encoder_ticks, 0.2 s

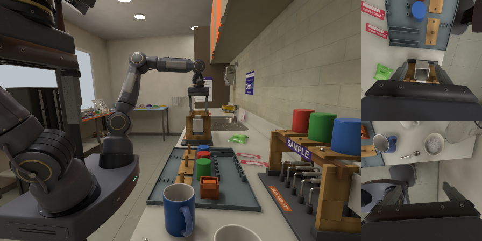R joints -18 -19 -21 96 -27 100 -8, 260 -384 304, 0 0 -100, 0 -100 0, 110. L joints 16 12 11 82 -22 85 -94, 440 355 232, 0 0 -100, -100 -1 0, 72. Torso joints 533. Base. Camera 470 -573 341, -14 97 -18, 99 13 -3
1844,1831,1807,3136,1737,3188,1961,110,2235,2190,2172,2977,1793,3010,983,72,533,0,0,2048

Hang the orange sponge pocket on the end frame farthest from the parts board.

1844,1831,1807,3136,1737,3188,1960,110,2176,2204,2196,3029,1783,2980,1087,72,533,0,0,2048
